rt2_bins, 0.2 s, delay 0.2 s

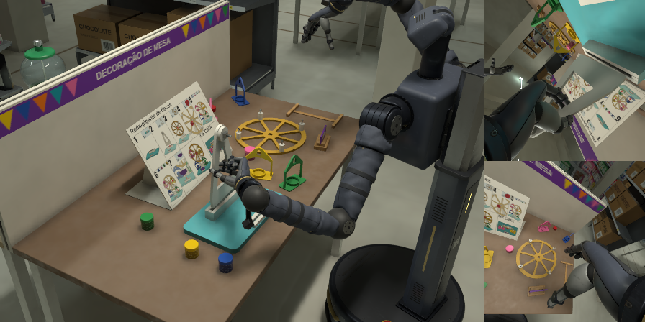R 435 82 432, -5 4 -100, 100 -1 -5, 96, tips 15 -12 123, 21 106 124, 4 106 125, -13 107 122, -28 104 102. L 365 624 191, 98 22 -1, -22 97 14, 19, tips 15 -28 124, 23 -62 125, 7 -62 125, -10 -43 56, -22 -42 51. Base. Camera -597 1481 1049, 59 -59 -54, -70 -71 0

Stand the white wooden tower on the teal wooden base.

0 128 128 128 128 128 128 0 128 128 128 128 128 128 128 128 128 128 128 128 128 128 128 128 128 125 128 128 128 245 128 128 128 128 128 128 128 128 128 128 128 128 128 128 128 128 128 128
